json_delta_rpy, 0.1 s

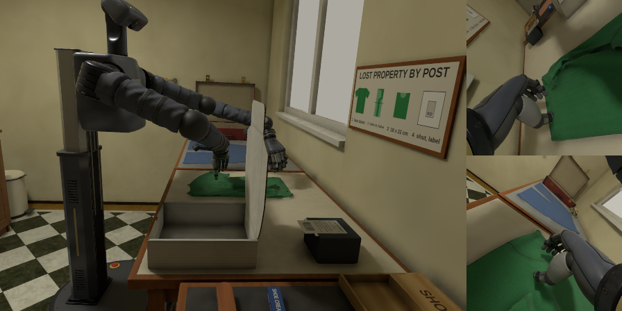R 427 154 36, -1 23 -97, -3 97 23, 51, tips 15 14 125, 21 80 125, 4 80 125, -12 80 122, -27 81 109. L 686 135 77, 15 -4 -99, -24 97 -7, 38, tips 15 -21 124, 21 -74 125, 4 -74 125, -12 -75 122, -28 -77 109. Base. Camera 495 -1186 442, 0 97 -23, 100 1 5

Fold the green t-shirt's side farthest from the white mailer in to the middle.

{"right": {"position": {"x": -0.8, "y": 6.2, "z": 2.9}, "rotation": {"roll": -0.9, "pitch": 0.2, "yaw": 0.0}, "grip": 0.46, "thumb": {"thumb_x": 0.0, "thumb_y": -5.0, "thumb_z": 1.0}, "index": {"index_x": 0.0, "index_y": 0.5, "index_z": 1.0}, "middle": {"middle_x": 0.0, "middle_y": -1.4, "middle_z": 1.0}, "ring": {"ring_x": 0.0, "ring_y": -1.1, "ring_z": 0.0}, "little": {"little_x": 0.0, "little_y": -1.3, "little_z": 0.0}}, "left": {"position": {"x": -0.2, "y": 7.6, "z": -1.1}, "grip": 0.29, "thumb": {"thumb_x": 1.3, "thumb_y": -8.6, "thumb_z": -2.2}, "index": {"index_x": 0.0, "index_y": 4.5, "index_z": -1.2}, "middle": {"middle_x": 0.0, "middle_y": 2.7, "middle_z": -1.2}, "ring": {"ring_x": 0.0, "ring_y": 1.9, "ring_z": 0.0}, "little": {"little_x": 0.0, "little_y": 1.9, "little_z": 0.0}}}
